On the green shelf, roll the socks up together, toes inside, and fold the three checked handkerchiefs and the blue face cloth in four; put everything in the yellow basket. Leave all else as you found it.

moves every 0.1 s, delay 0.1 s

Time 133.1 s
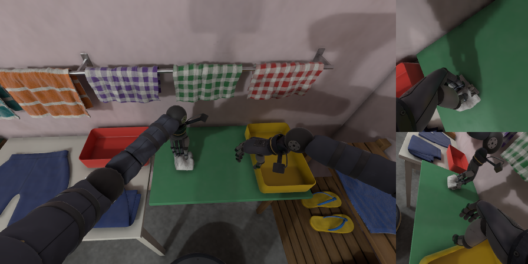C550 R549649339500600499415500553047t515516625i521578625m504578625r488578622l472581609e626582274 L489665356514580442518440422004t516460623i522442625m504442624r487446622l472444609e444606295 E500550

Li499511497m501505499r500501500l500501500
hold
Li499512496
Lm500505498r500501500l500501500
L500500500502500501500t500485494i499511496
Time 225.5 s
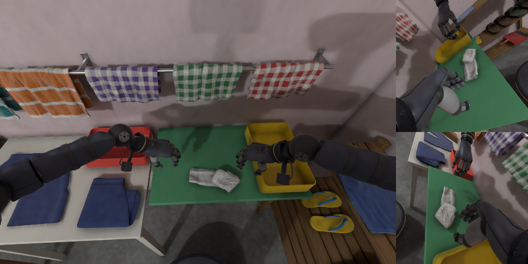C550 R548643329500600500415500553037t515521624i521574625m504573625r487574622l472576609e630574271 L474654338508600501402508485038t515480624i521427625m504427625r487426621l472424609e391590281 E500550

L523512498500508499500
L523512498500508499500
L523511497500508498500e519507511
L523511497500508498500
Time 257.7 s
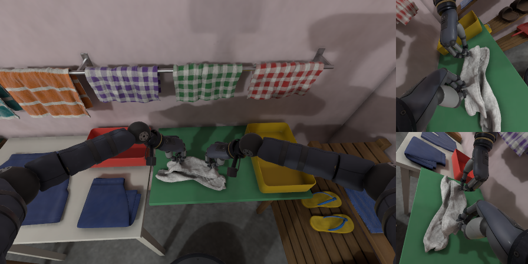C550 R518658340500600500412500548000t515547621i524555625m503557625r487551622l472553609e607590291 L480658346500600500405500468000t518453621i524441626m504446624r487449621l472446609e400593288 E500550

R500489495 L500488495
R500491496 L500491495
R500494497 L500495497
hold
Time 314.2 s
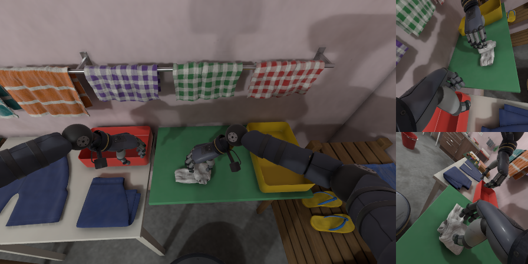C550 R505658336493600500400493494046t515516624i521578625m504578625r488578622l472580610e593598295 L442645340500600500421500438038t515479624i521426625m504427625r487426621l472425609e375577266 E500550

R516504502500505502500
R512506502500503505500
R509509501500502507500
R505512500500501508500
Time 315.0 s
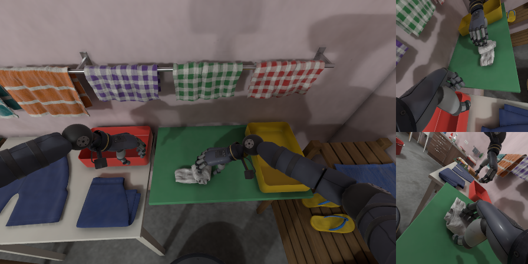C550 R512665337476597500403476501047t515516624i521578625m504578625r487579622l472580610e599603285 L442645340500600500421500438038t515479624i521426625m504427625r487426621l472425609e375577266 E500550

R501509499501500505500e499505495
R501507499501500504500
R501505500500500503500
R500503500
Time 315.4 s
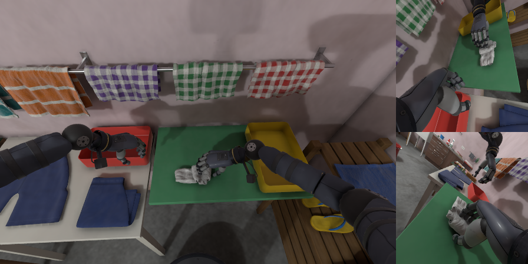C550 R512669337469595501405469501047t515516624i521578625m504578625r487579622l472580610e598606283 L442645340500600500421500438038t515479624i521426625m504427625r487426621l472425609e375577266 E500550

hold
hold
hold
Rt500499500
hold
Rt499499500
Ri501500500
R500501500
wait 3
R499501500t500501500i499499500m500499500r500495500l500496500
R498502500500500501500t500506500i499497500m500498500r500494500l500494500
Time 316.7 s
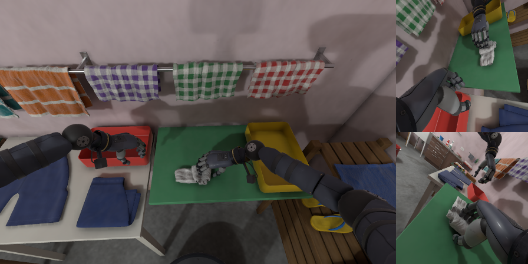C550 R512669337469595500405469501047t515516624i522578625m504578625r487578622l472580610e598607283 L442645340500600500421500438038t515479624i521426625m504427625r487426621l472425609e375577266 E500550

Rt501513498i499493499m500496499
R498502500500500501500t501513498i500493499m500496499r500497500l501497500
R497501500t501516497i500490499m500494499r500496500l501497500
R498500500500500501500t501514497i500490498m500494499r500496500l500496500
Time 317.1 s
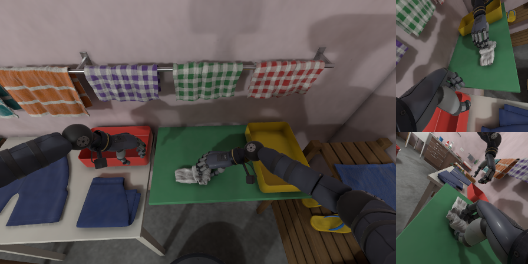C550 R512670337467595500405467501030t516528623i521572625m504574625r488572622l472574610e597607282 L442645340500600500421500438038t515479624i521426625m504427625r487426621l472425609e375577266 E500550

R498501500500500501500m500494499r500496500l500496500
R498501500500500501500t500505499i500494499m500495500r500495500l500495500
Rt500500501i500497500l500495500
R498501499i500496500r500496500
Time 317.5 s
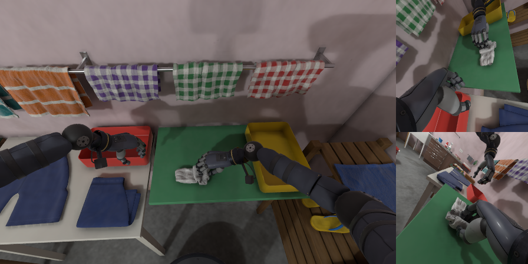C550 R511670337466594500406466501015t516537621i521566624m504568624r488567622l472569610e596608282 L442645340500600500421500438038t515479624i521426625m504427625r487426621l472425609e375577266 E500550

R498501499500500499500m500497500r500497500l500497500
R498500500t500501500r500497500l500497500
R498500500500500499500
R498500500500500498500t500503500i500496500m500498500r500498500
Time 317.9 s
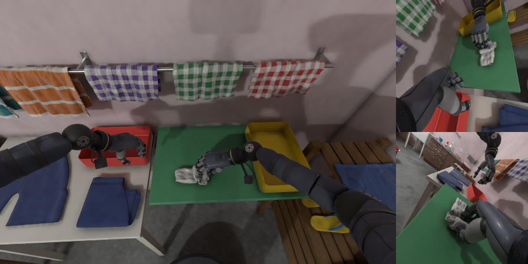C550 R510670337467594500406467501015t516535622i521564624m504565624r488563622l472564610e596608283 L442645340500600500421500438038t515479624i521426625m504427625r487426621l472425609e375577266 E500550

R498500500t500507498i500495499m500497499l500499500
R498500500500500498500t501510497i500493499m500496499r500498500l500498500
R498500500500500498500t501512496i500492498m500495499r500498500
R499500500500500497500
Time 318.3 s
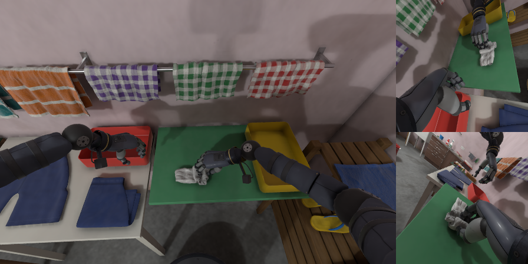C550 R509669337470595501405470501011t516537622i521562625m504563624r488561622l472562610e596607284 L442645340500600500421500438038t515479624i521426625m504427625r487426621l472425609e375577266 E500550

R500500500500500497500t501511496i499491497m500496499r500498500l500499500
R501500500500500497500t501512496m500496499l500498500
R500500500499500496500
R500500500500500496500m500495499
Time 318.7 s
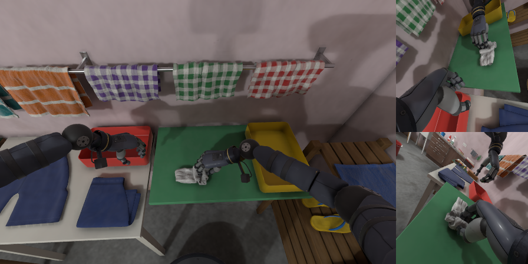C550 R509669337474597500403474501009t516538622i520562625m504562625r487559622l472561610e596606285 L442645340500600500421500438038t515479624i521426625m504427625r487426621l472425609e375577266 E500550

R500500500500500497500r500499500
R500500500500500497500t501512496i500490498r500498500
R500500500500500496500i500490497
R500500500500500496500t501513495l500499500
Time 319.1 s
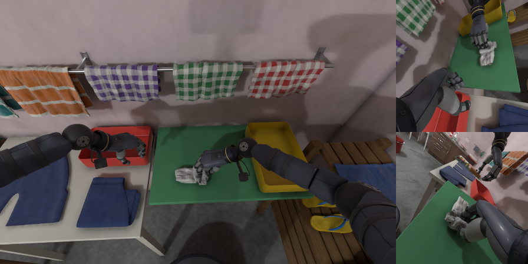C550 R509669337479598500402479501009t516538622i521562625m504562625r487558622l472560610e596604287 L442645340500600500421500438038t515479624i521426625m504427625r487426621l472425609e375577266 E500550

R500500500500500497500i500489497m501494498r500498499
R500500500500500497500t501514495
hold
Rr500499500l500499500
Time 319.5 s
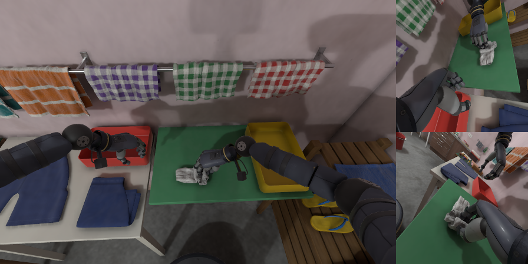C550 R509669337484599500401484501008t516538623i521561625m504561625r487557622l472559610e596603288 L442645340500600500421500438038t515479624i521426625m504427625r487426621l472425609e375577266 E500550

Ri499489496
Rr500498500
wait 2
R499499500500500497500
R496496500499499494500t501515494
R493494500499498491500
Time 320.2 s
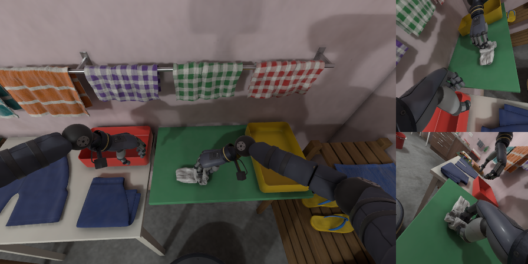C550 R509668337486599500401486501008t516537623i521561625m504561625r487556622l472558610e596602289 L442645340500600500421500438038t515479624i521426625m504427625r487426621l472425609e375577266 E500550

R492492500500498488500
R491491499500498487500
R490491499500499487500e486485519
R490492499500499487500
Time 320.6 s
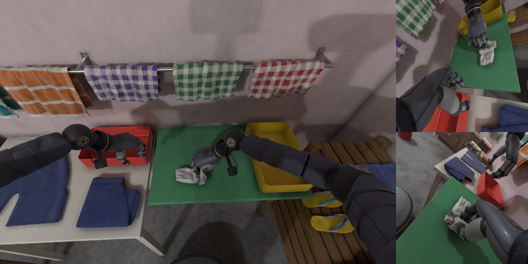C550 R507665337502600500400502498008t516538623i521561625m504560625r487556622l472558610e592598295 L442645340500600500421500438038t515479624i521426625m504427625r487426621l472425609e375577266 E500550

R489493499500498487500
R488494499501497487500
R487494499501498488500
R487496499501498488500
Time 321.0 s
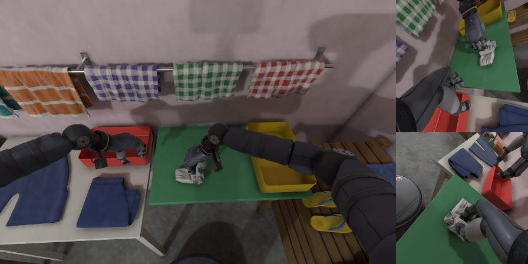C550 R502662337522597501403522496007t516538623i521561625m504560625r487556622l472558610e583593303 L442645340500600500421500438038t515479624i521426625m504427625r487426621l472425609e375577266 E500550

R488497498500498487500
R488498498500498488500
R487500498501498490500
R487501499501498491500
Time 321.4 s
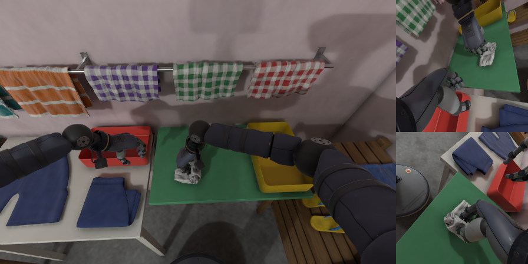C550 R498661336540592502409540493007t516538623i521561625m504560625r487556622l472558610e571590308 L442645340500600500421500438038t515479624i521426625m504427625r487426621l472425609e375577266 E500550

R487502498501498492500
R488504498501498493500
R489505498501499493500
R489505499500499494500
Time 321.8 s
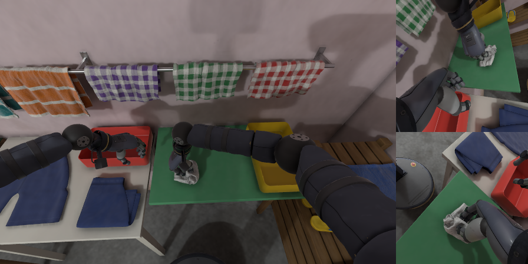C550 R493662335551586505415552491007t516538623i521560625m504560625r487555622l472558610e559589309 L442645340500600500421500438038t515479624i521426625m504427625r487426621l472425609e375577266 E500550

R489506499500499495500t501514495
R490507498501499496500
R492507498501499497500
R494506499500499498500l501499500
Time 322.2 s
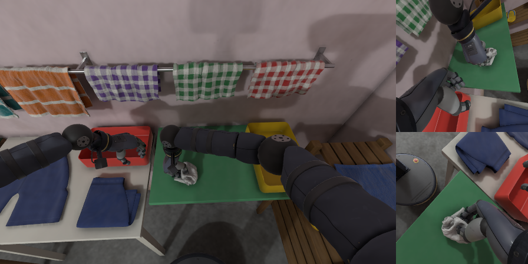C550 R488664335558581506419559491007t516538623i521560625m504560625r487555622l472558610e549589308 L442645340500600500421500438038t515479624i521426625m504427625r487426621l472425609e375577266 E500550

R495505499500499499500t501515495
Rm500495499
hold
Rt501515494i500489497
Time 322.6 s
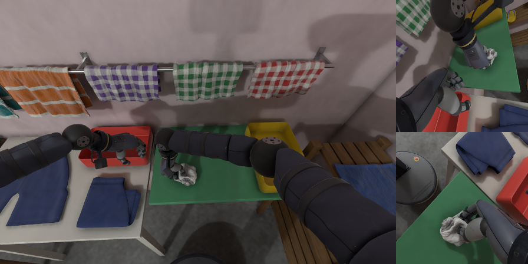C550 R486666335560580507421560490007t516538623i521561625m504560625r487555622l473557610e545590307 L442645340500600500421500438038t515479624i521426625m504427625r487426621l472425609e375577266 E500550

Rm500494498r500499500l500499500
Rt501516494i500488497
Ri499488496r500498500
Rl500499500
R500501500t501517494i499488496m500494498
R499501500500500502500
R499500499500500504500t501515495i499489497m500495498
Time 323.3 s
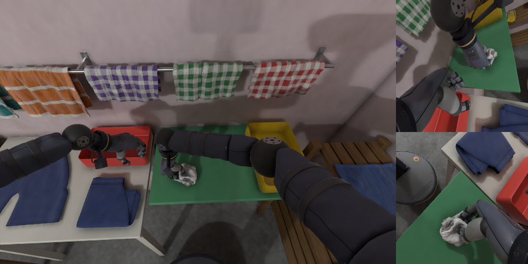C550 R486666335560580507421560490006t516538623i521560626m504559625r487554622l473556610e545590307 L442645340500600500421500438038t515479624i521426625m504427625r487426621l472425609e375577266 E500550

R499500499499500505500t500507498i500493498m500497499r500502500l500503500
R498501499499500506500t499498500i500499499m500501499r500506500l500506500
R498501500499500506500t499498500m500500499r500505500l500505500
R497501499500499506500t499493500i500504499m500505499r500508500l500506500
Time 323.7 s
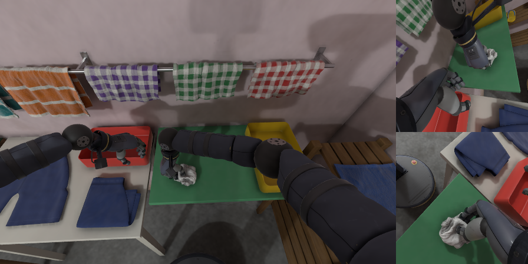C550 R485667334554584507417554490008t516537624i521559626m504559626r487556622l473558609e549591307 L442645340500600500421500438038t515479624i521426625m504427625r487426621l472425609e375577266 E500550

R498501499500499506500t499496500i500502500m500503500r500503500l500503500
R498500499499500507500t499491500i500507500m500507500r500506500l500507500
R498500499498500509500t500495500i500502500m500501500r500502500l500503500
R498500500499500511500t500491499i500505500m500505500r500506500l500507500e516503499
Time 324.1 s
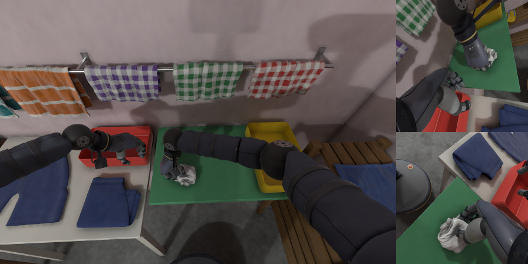C550 R483667334545589506412546488018t515530624i521563625m504564625r487563622l473564610e553592307 L442645340500600500421500438038t515479624i521426625m504427625r487426621l472425609e375577266 E500550

R498500500499500511500t500495499i500501500m500501500r500502500l500502500
R499500500499500511500t500491499i500505500m500506500r500506500l500506500
R498500500498500512500t500495500i500503500m500503500r500503500l500503500
R498499500498500512500t501493500i500506500m500506500r500506500l500506500
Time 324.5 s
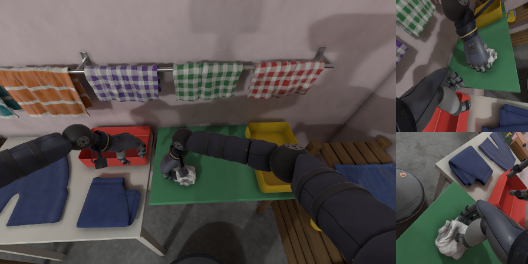C550 R482667334530595504405530487031t514521623i521567625m504567625r487568622l472570610e559594306 L442645340500600500421500438038t515479624i521426625m504427625r487426621l472425609e375577266 E500550

R498499500499500512500
R498499499499500511500t501494500i500506500m500506500r500506500l500506500
R498499499498500511500t500496501i500503500m500503500r500503500l500503500
R499499500499500510500t500496501i500504500m500504500r500504500l500504500
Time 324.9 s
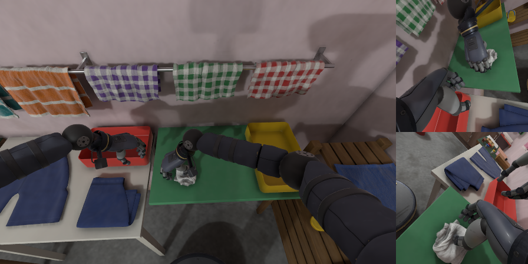C550 R480667334512599502402512487044t515514623i521574625m504574625r487574622l472576610e566598303 L442645340500600500421500438038t515479624i521426625m504427625r487426621l472425609e375577266 E500550

R499499500499500508500t500499501
R499499499499500505500
R500500500t500502500
Rt500503500
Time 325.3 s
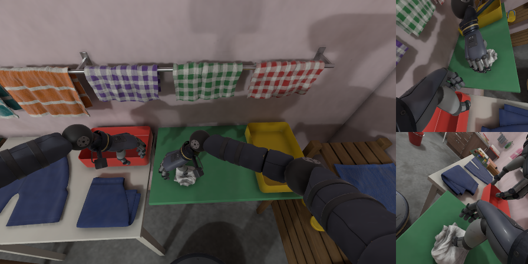C550 R479666333500600500401500487052t515511624i521577625m504578625r487578622l472580610e569601301 L442645340500600500421500438038t515479624i521426625m504427625r487426621l472425609e375577266 E500550

Rt500504500
Rt500504500
Rt500504500
Rt500504500
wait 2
Rt500502500
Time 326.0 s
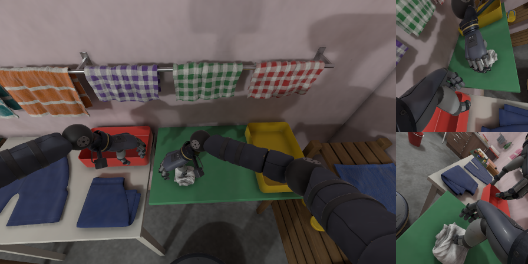C550 R479667333500600500401500487046t515517625i521577625m504578625r487578622l472580610e569601301 L442645340500600500421500438038t515479624i521426625m504427625r487426621l472425609e375577266 E500550

R500499500
R500497500
R501496500
R501496500500500501500
R501495500
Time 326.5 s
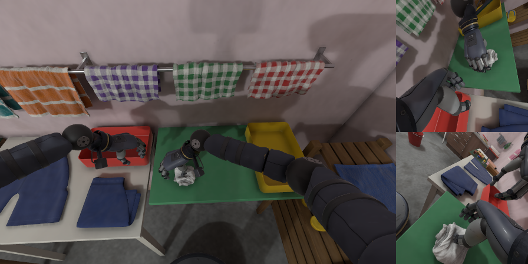C550 R479665333500600500401500487045t515517625i521577625m504578625r487578622l472580610e569601301 L442645340500600500421500438038t515479624i521426625m504427625r487426621l472425609e375577266 E500550

R501495500t500500499
R501496501500500501500t500499500
R501496501
R501496500
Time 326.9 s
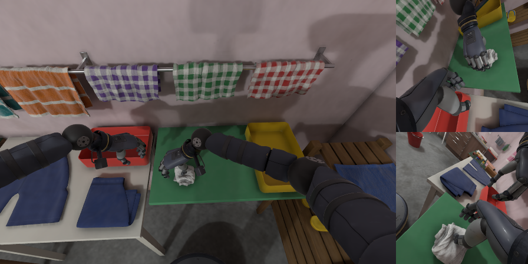C550 R480663334499600500401499487045t515517624i521577625m504578625r487578622l472580610e571600301 L442645340500600500421500438038t515479624i521426625m504427625r487426621l472425609e375577266 E500550

R501495500
R500495500500500501500
R500495500
R501496500
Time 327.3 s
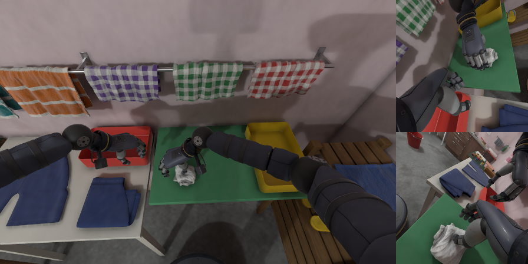C550 R480661333498600500401498487046t515517624i521577625m504578625r487578622l472580610e572600301 L442645340500600500421500438038t515479624i521426625m504427625r487426621l472425609e375577266 E500550

R501496500
R501496500500500501500
R501496500
R500497500
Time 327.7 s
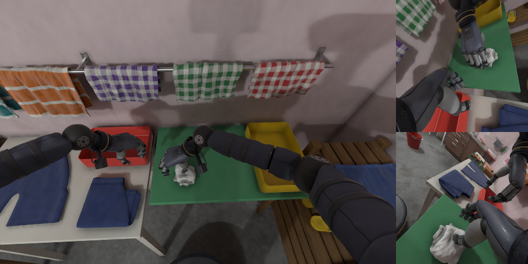C550 R480660334497600500401497487046t515517624i521577625m504578625r487578622l472580610e573599301 L442645340500600500421500438038t515479624i521426625m504427625r487426621l472425609e375577266 E500550

R500498500
hold
hold
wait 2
R504500500499501501500
